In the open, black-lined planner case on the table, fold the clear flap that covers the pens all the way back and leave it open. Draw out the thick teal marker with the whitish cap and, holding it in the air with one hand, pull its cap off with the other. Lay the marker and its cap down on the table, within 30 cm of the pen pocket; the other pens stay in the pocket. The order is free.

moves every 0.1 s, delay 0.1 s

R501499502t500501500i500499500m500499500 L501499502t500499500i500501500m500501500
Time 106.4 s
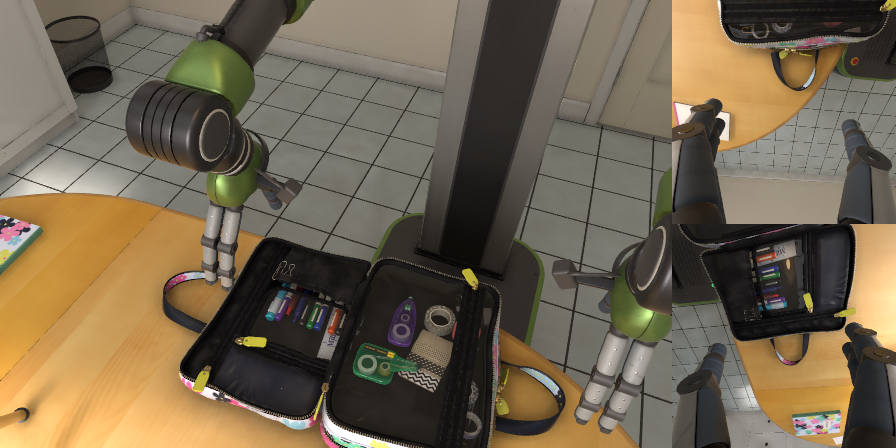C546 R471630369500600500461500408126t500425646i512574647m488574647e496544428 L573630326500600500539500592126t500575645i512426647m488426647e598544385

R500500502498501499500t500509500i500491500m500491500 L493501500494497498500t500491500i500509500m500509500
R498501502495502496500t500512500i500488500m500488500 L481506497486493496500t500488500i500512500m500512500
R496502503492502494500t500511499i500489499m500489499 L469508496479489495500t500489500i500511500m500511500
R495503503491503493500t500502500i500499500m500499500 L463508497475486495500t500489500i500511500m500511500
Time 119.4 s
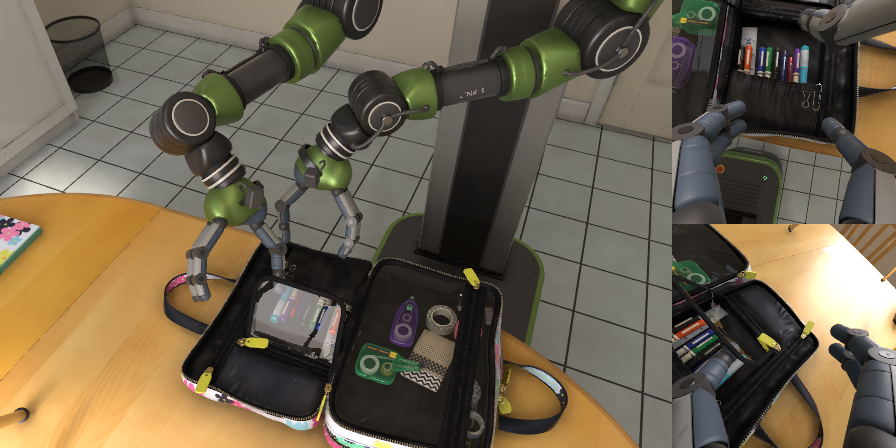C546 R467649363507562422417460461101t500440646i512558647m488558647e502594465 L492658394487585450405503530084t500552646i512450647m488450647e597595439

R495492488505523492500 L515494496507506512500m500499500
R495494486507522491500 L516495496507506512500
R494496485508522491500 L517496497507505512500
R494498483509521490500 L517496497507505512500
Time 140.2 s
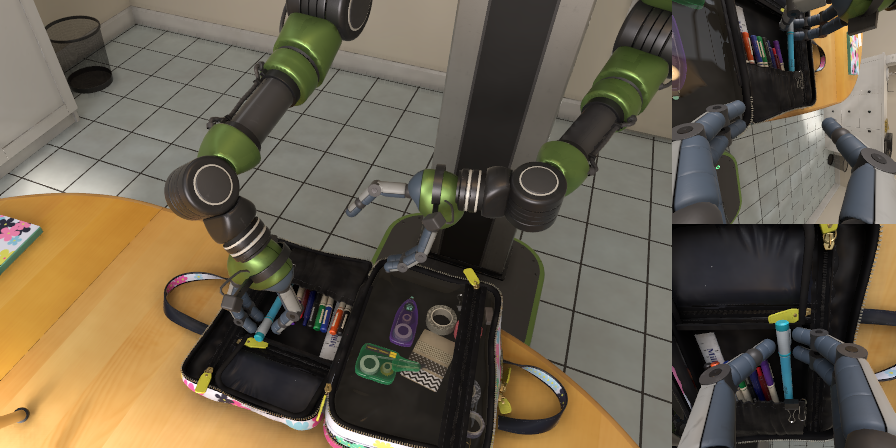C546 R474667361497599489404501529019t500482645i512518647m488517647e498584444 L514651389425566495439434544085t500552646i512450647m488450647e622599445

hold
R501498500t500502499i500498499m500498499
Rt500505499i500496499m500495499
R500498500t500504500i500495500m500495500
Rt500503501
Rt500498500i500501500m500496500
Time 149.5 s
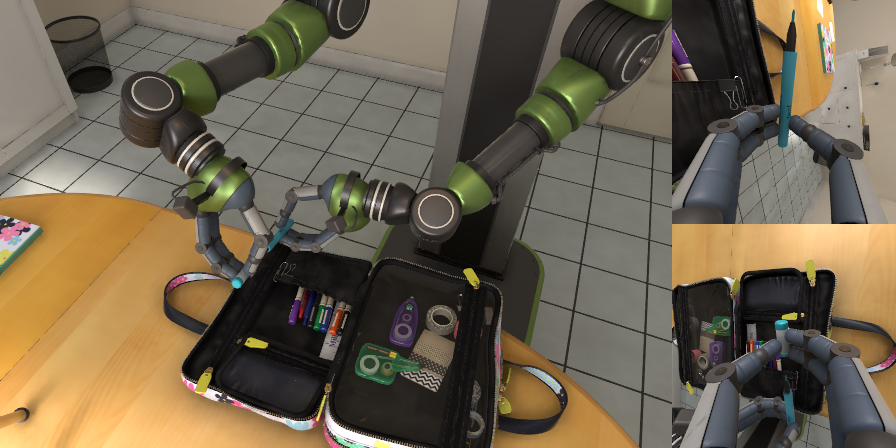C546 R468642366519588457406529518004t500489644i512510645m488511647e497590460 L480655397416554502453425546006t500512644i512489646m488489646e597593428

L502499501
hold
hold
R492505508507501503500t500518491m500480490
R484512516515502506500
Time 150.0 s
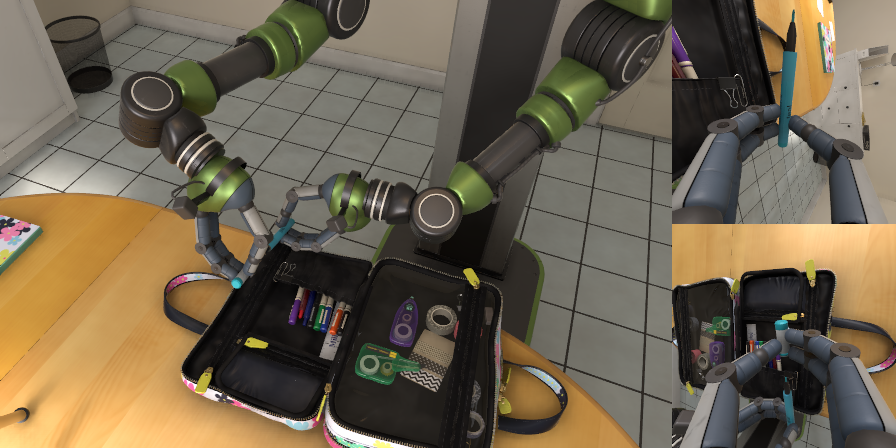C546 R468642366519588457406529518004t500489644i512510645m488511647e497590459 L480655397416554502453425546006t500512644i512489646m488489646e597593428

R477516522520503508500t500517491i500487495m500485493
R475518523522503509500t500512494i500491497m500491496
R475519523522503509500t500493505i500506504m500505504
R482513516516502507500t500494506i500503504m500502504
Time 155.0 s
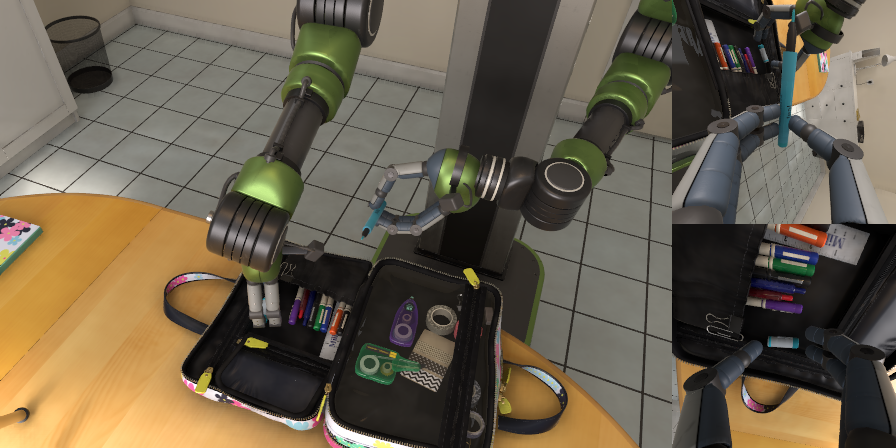C546 R474665369500600500508500400048t500467645i512531647m488532647e502579429 L516638390416554502453425546006t500512644i512489646m488489646e624603447

hold
R501505501500501500500t500501500i500499500m500499500
R501510501500502500500t500505499i500496499m500496499
R500511501t500502500i500499500m500499500
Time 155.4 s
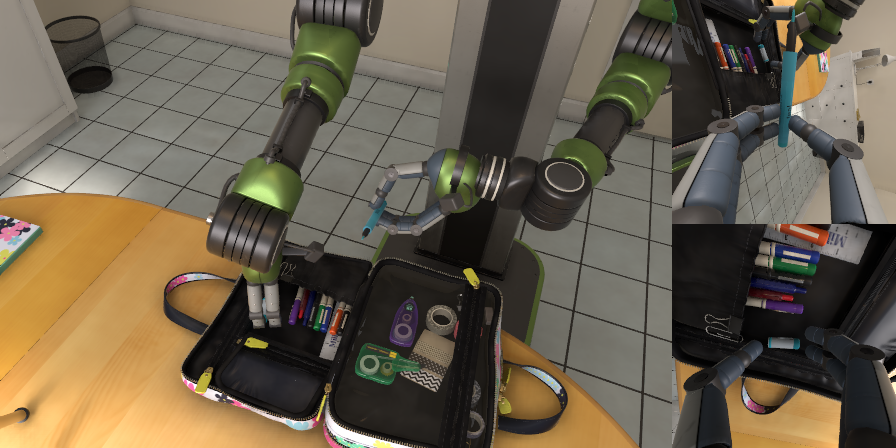C546 R474666370500600500507500400047t500468645i512531647m488531647e502578429 L517638390416554502453425546006t500512644i512489646m488489646e624603447

R500509501500502500500t500505499i500496499m500496499
R500507501t500499501i500501501m500500501
R501505501
R501503502
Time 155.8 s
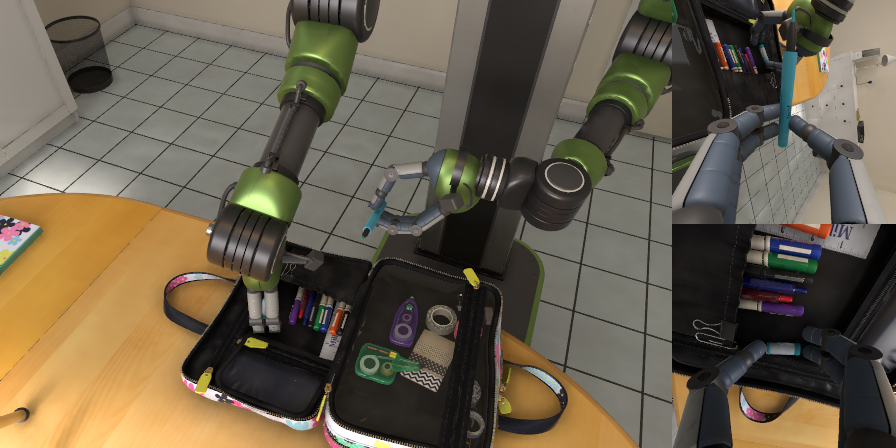C546 R474670370500600500505500400043t500470645i512530647m488529647e500574425 L516638390416554502453425546006t500512644i512489646m488489646e624603447

R501501501m500501500
Ri500501500
Rt500505500i500496500m500496500 L500500500
Ri500495500m500495500
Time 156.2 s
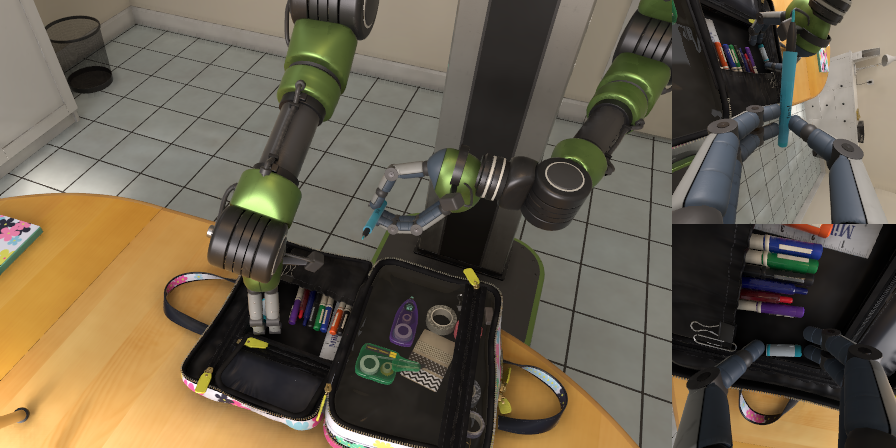C546 R474670369500600500505500400043t500469646i512529647m488529647e500574424 L517638390416554502453425546006t500512644i512489646m488489646e624603447

Rt500505500i500495500m500495500
Rt500502500i500499500m500499500
Rt500505499i500498499m500497499
Rt500509497i500495498m500494498
Rt500510497i500494498m500492498
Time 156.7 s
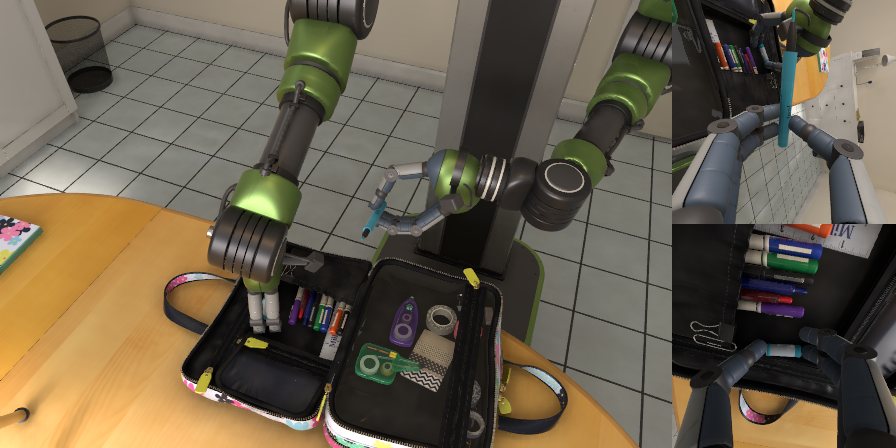C546 R474670369500600500505500400036t500472646i512525646m488526647e500573424 L516638390416554502453425546006t500512644i512489646m488489646e624603447

hold
Rt500508498m500491498
Ri500498500
hold
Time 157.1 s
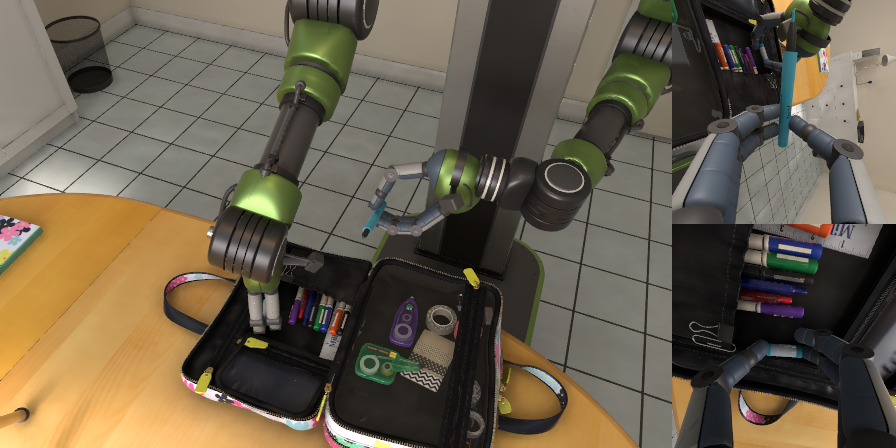C546 R474670369500600500505500400030t500475645i512519645m488526646e500574424 L516638390416554502453425546006t500512644i512489646m488489646e624603447

hold
R500495502495500502500
R500490503491500504500
R500484505487500505500i500499500m500489498
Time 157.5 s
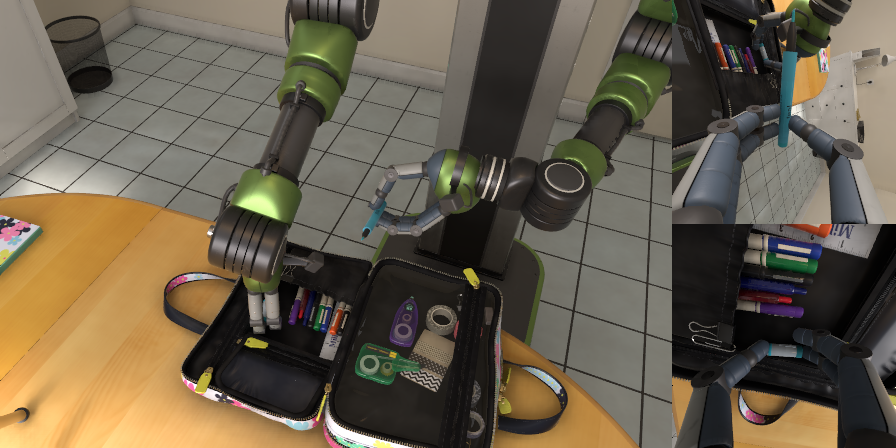C546 R474670369499600499505499400030t500476645i512518645m488527646e500575426 L516638390416554502453425546006t500512644i512489646m488489646e624603447

R500479507484500507500
R499477508482500508500
R495477513482500508500
R489479518485500507500
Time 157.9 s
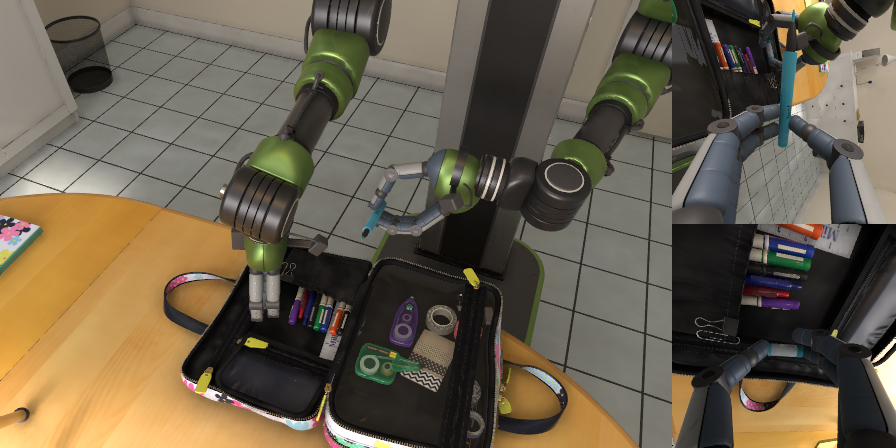C546 R474664370492598482506483402029t500476644i512517645m488527647e506590443 L516638390416554502453425546006t500512644i512489646m488489646e624603447

R480484527490500505500m500487497
R472489535
R467493540
R465495543t500504500i500502501m500490498
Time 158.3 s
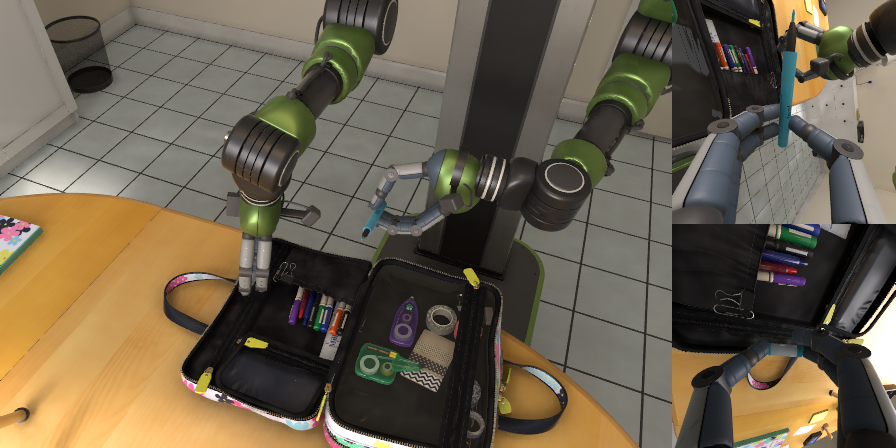C546 R467658379487594469507469405029t500476644i512517645m488527647e509598460 L516638390416554502453425546006t500512644i512489646m488489646e624603447

R465499543501500499500t500502500i500504501m500492498
R465502543503500499500
R465506543506500498500m500493498
R466509543509500497500
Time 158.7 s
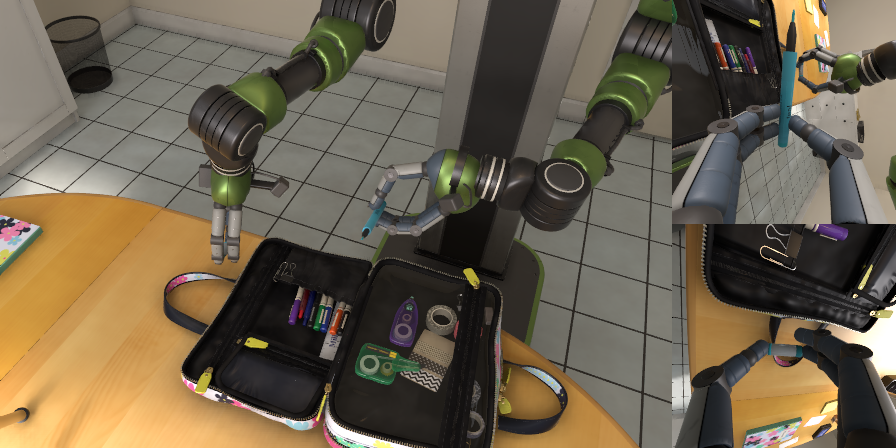C546 R456658391488594469507470405032t500475645i512520645m488526647e508599466 L516638390416554502453425546006t500512644i512489646m488489646e624603447

R466512542511500496500
R467514541512500495500t500504499
R472519535514500494500t500505499i500499500m500492498
R479523527515500494500t500506499
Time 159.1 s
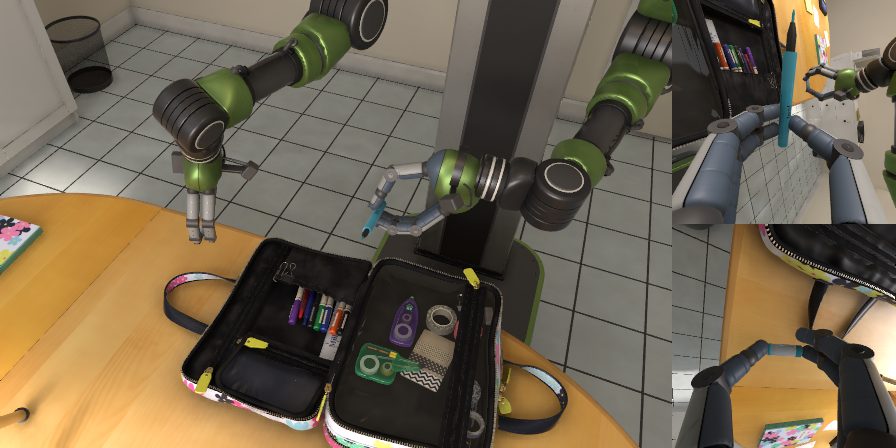C546 R443663407493598482506482402032t500474645i512521646m488526647e502598466 L516638390416554502453425546006t500512644i512489646m488489646e624603447

R487525517515500494500t500507499i500498500m500491498
R494524508513500495500t500508498i500498499m500490497
R498520503i500497499m500489497
R501516501t500506498i500498500m500491498
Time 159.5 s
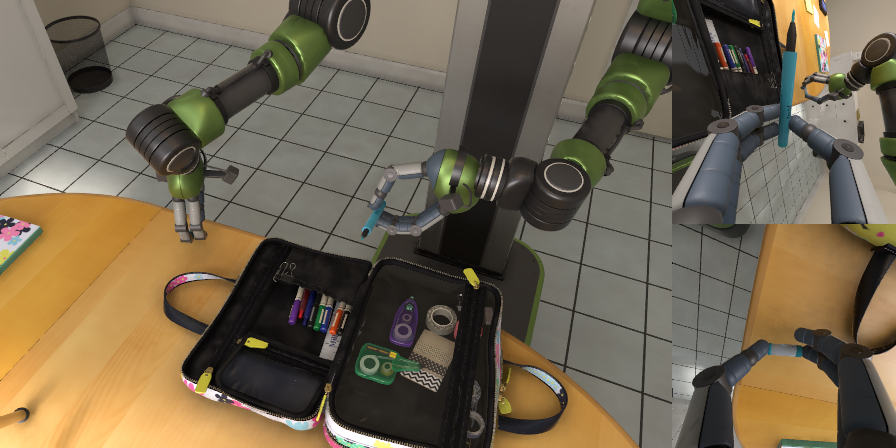C546 R439670412499600496505496400030t500475645i512519645m488526647e496595460 L516638390416554502453425546006t500512644i512489646m488489646e624603447

R501510501t500502499i500500501m500497499
Rt500499500i500502501m500501500
Rt500498500i500504500m500502500
Rt500496500i500505500m500503500
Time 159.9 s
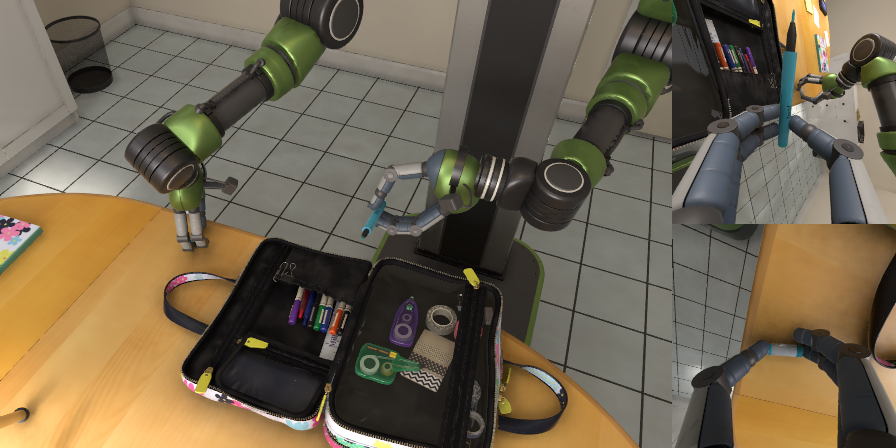C546 R438674413500600500505500400031t500475645i512519646m488527647e494593457 L516638390416554502453425546006t500512644i512489646m488489646e624603447

Rt500495500i500506500m500504500
Rt500493501i500509501m500506500
Rt500494501i500508501m500506500
Rt500494501m500505500
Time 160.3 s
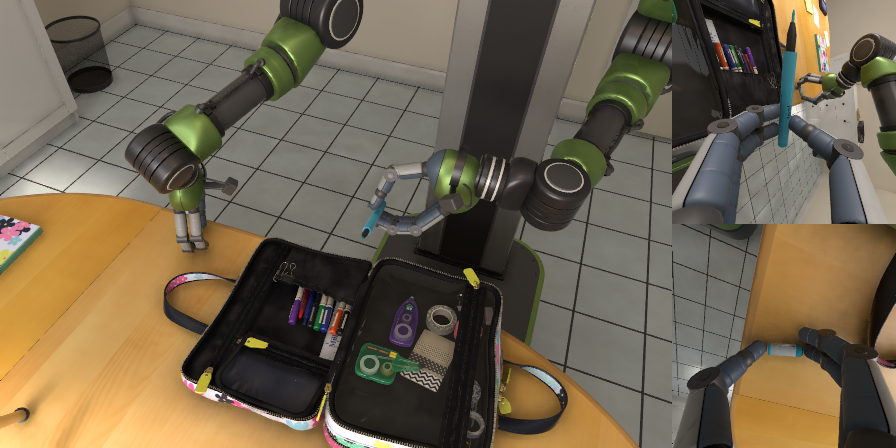C546 R438675412500600500505500400041t500470645i512525646m488531647e494593457 L516638390416554502453425546006t500512644i512489646m488489646e624603447

Rt500495500m500499500
hold
Ri500501500m500497500
R501500501500500500500t500499500
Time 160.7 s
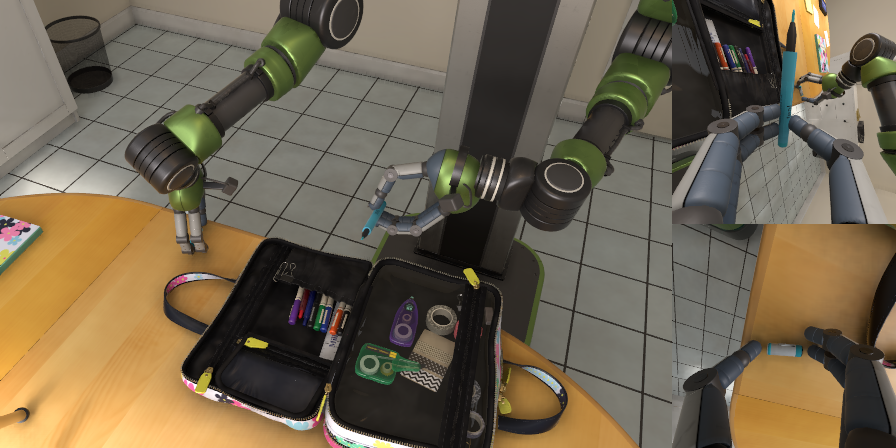C546 R438674412500600500505500400049t500465645i512531647m488532647e494593457 L516638390416554502453425546006t500512644i512489646m488489646e624603447

Rt500502500i500499500
Rt500506499i500496499m500496499
Rt500510498i500493499m500493499
Ri500495499
R500492500498500501500t500503500i500499500m500498500
R499478500494501502500t500494502i500506501m500504501
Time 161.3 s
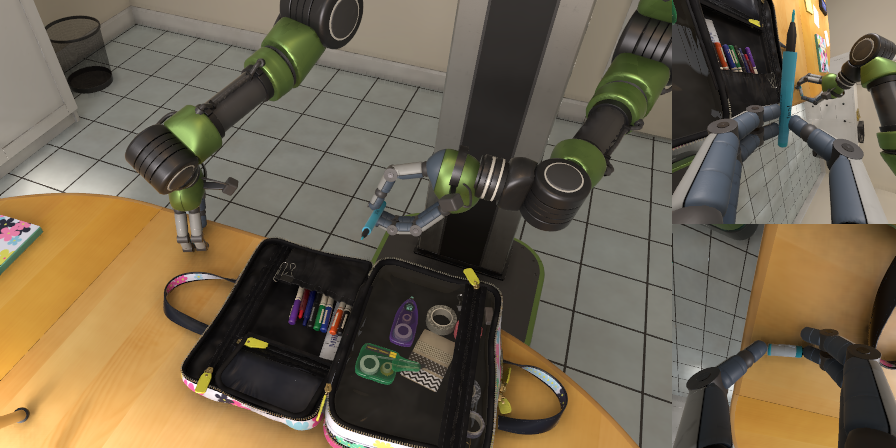C546 R439675413500600500505500400036t500473644i512526646m488528646e494593457 L516638390416554502453425546006t500512644i512489646m488489646e624603447

R493465501489503503500t500492502m500505501 L494496502498502497500
R492470501489503502500t500494501 L491495503
R494481501t500498500m500501500 L492496503498502497500
hold
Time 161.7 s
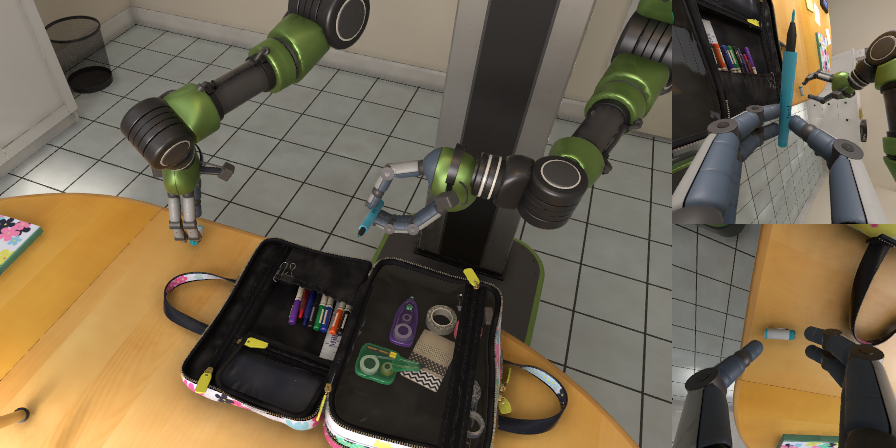C546 R437666412498600491503491400047t500467646i512531647m488532647e497596462 L515638390417555503452426548006t500512644i512489646m488489646e624603446

Rt500501500
hold
hold
R493490501494503500500 L489495504497503495500
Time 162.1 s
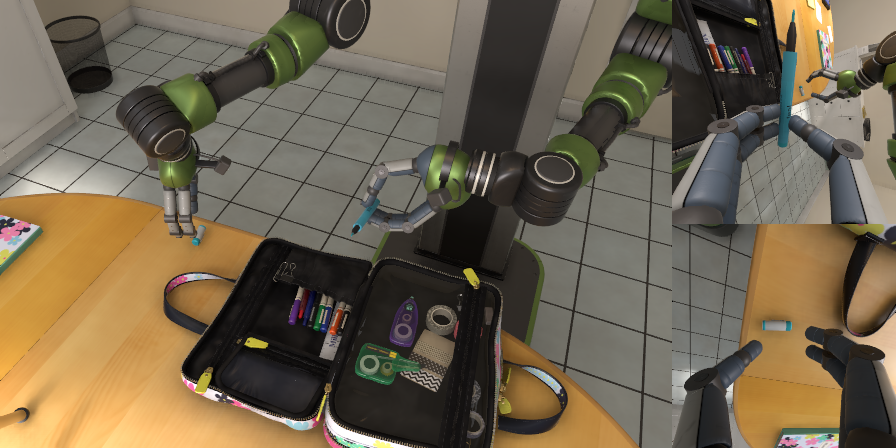C546 R436665412498599488502488401047t500467646i512531647m488532647e497596463 L514638391418557503452427549006t500512644i512489646m488489646e623603445

R481477501486507500500 L468488508494508487500
R470463502478511500500 L450481512490512481500
R464455504474513501500 L440477514488514477500
R461448507473513503500 L437477515487515476500
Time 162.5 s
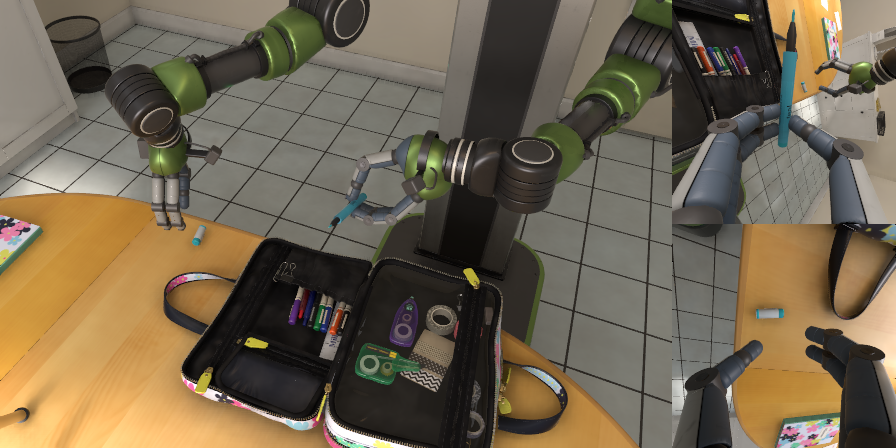C546 R431659412497597476496476403047t500467646i512531647m488532647e496597466 L506635393425566505448436556006t500512644i512489646m488489646e618603440

R461442511472512504500 L437476516487515475500
R463435515472511506500 L437476516487515475500
R466431520472510507500 L437476516488514475500
R470427524472509509500 L437476516488515475500
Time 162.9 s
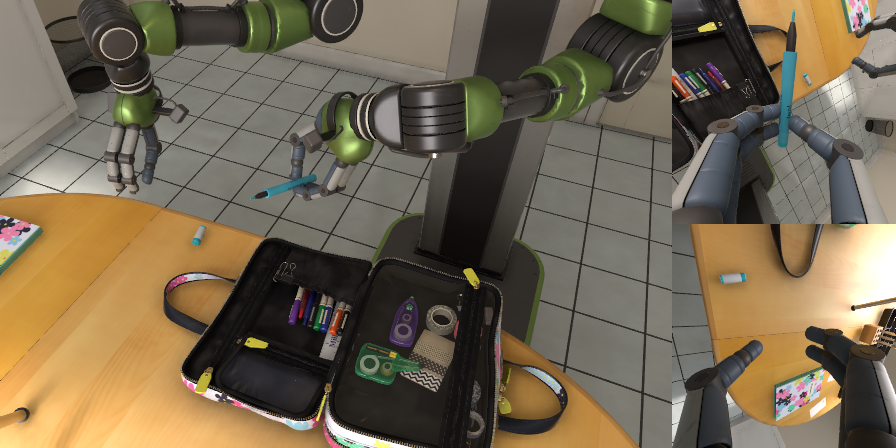C546 R418641414488585448484447417047t500467646i512531647m488532647e495598473 L485629397448585506444461573006t500512644i512489646m488489646e596597428

R473424528473509510500 L437477516488515476500
R479429528476507511500 L443478515488514478500
R486439526481505510500 L453481514490511481500
R492449523485504509500 L461483512491510484500
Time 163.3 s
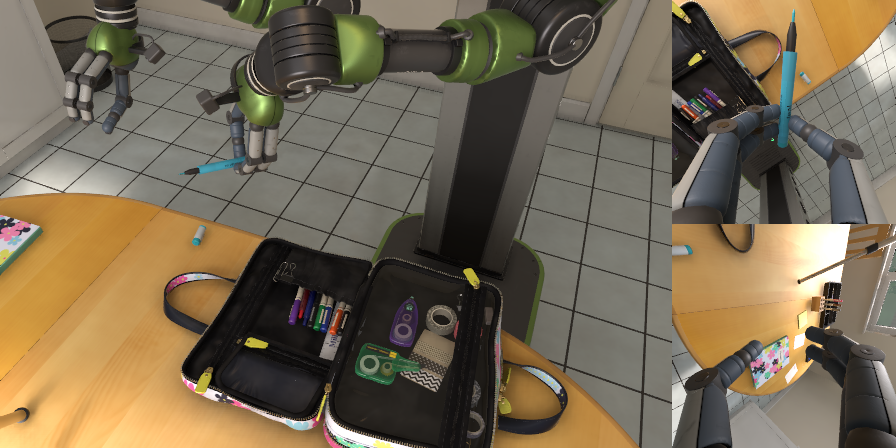C546 R407614422473561426484421441047t500467646i512531647m488532647e495599480 L462622402477597499452489587006t500512644i512489646m488489646e560574421

R494455520487503508500 L467486510493508487500
R497469513 L479489507495506491500
R499483507495501503500 L490493504
hold
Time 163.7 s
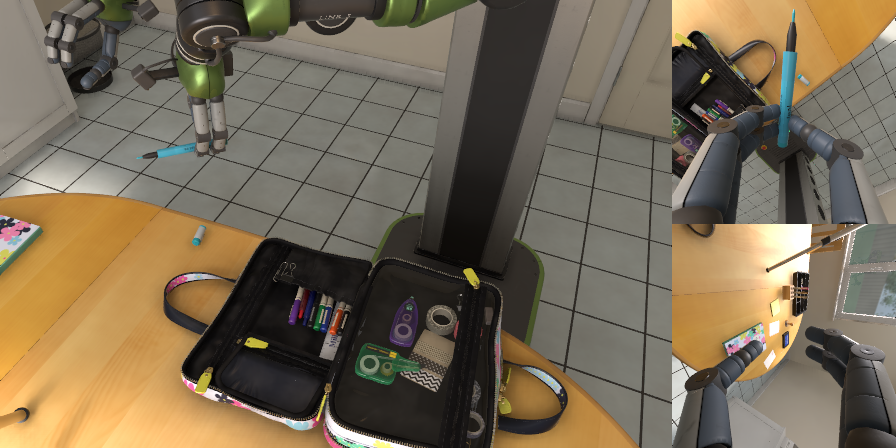C546 R404601428466549420489413452047t500467646i512531647m488532647e495599483 L452618405490599493458502591006t500512644i512489646m488489646e547558420

hold
hold
hold
R501501501 L502501501
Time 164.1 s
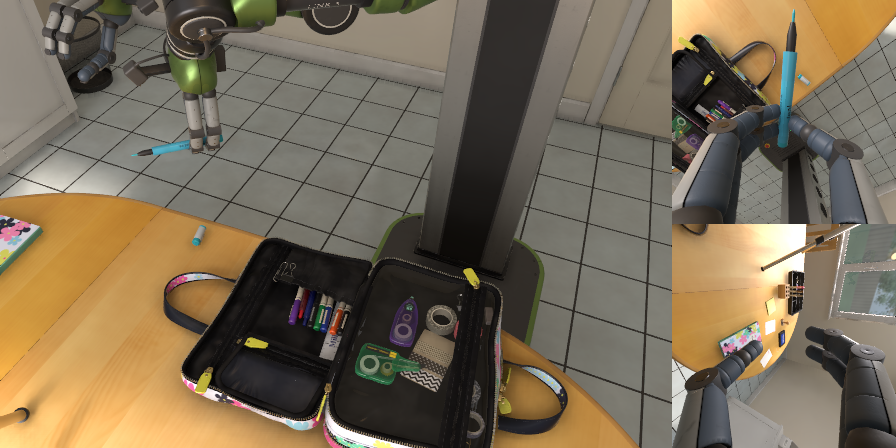C546 R404599428465547419490412454047t500467646i512531647m488532647e495599483 L451617405492599493459503591006t500512644i512489646m488489646e545554420

R501504501e498504500 L502504501e499502499
R501510501e498511500 L502510501e499509499
R501516501e498518500 L502516501e499516499
R501522500e499523500 L502523500e498520499
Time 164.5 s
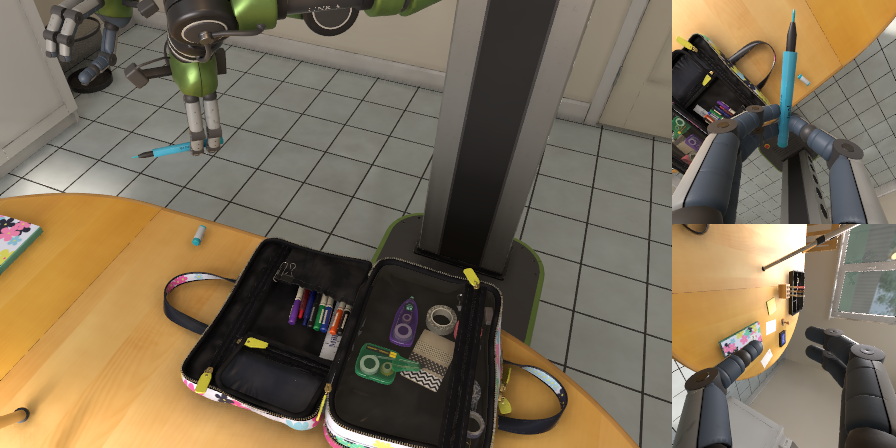C546 R404601428465547419490412454047t500467646i512531647m488532647e495601483 L451619405492599493459503591006t500512644i512489646m488489646e545556420

R501528500e500526500 L502528500e498522499
R502531500e501527500 L502531500e498523499
R502531501e501528500 L502530501e498523499
R502529501e500527500 L502529501e498524499
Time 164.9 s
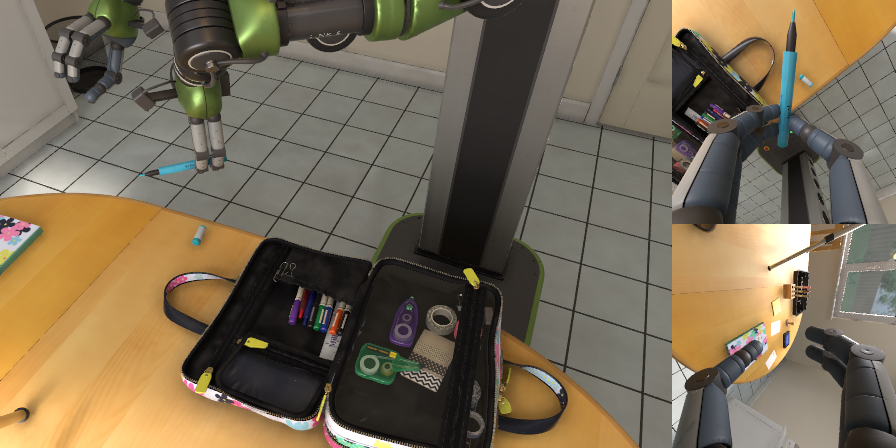C546 R404610428465547419490412454047t500467646i512531647m488532647e496609483 L451628405492599493459503591006t500512644i512489646m488489646e545564420

R502527501e499527500 L502527501e498524499
R502525501e498527500 L502525501e499525500
R501525500e498527500 L502525501e499525499
R501526500e498527500 L502526501e498524499
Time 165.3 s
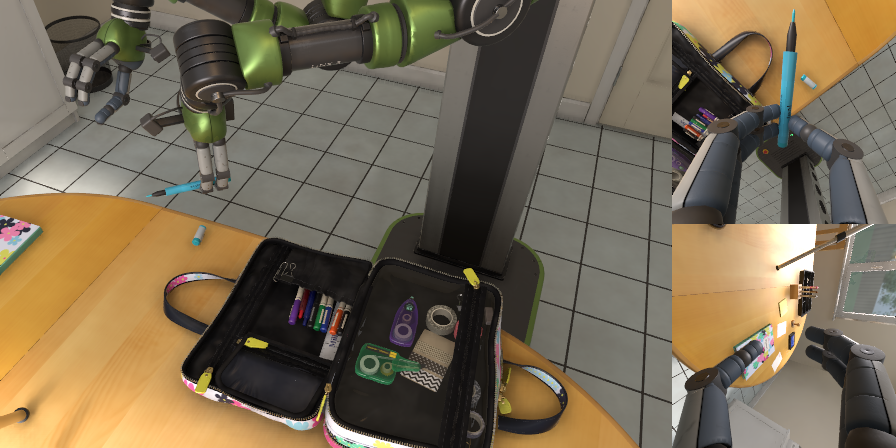C546 R404620428465547419490412453047t500467646i512531647m488532647e496618483 L451638405492599493459503591006t500512644i512489646m488489646e545573420

R501525500e498527499 L502526501e498524499
R501526501e499527500 L502526501e498524499
R502526501e499527500 L502525501e499524499
R502526501e499527500 L502526500e499524499
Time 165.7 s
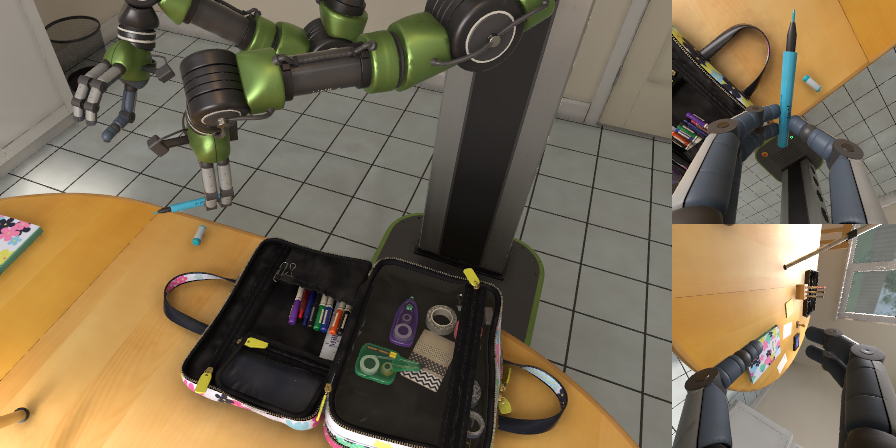C546 R404629428465547419490412453047t500467646i512531647m488532647e496627483 L451647405492599493459503591006t500512644i512489646m488489646e545582420

R502525500e498527500 L502525500e499525499
R501525500e498527499 L502526500e499525499
R501525500e498527500 L502525501e499525500
R501526501e499527500 L502526501e498524500
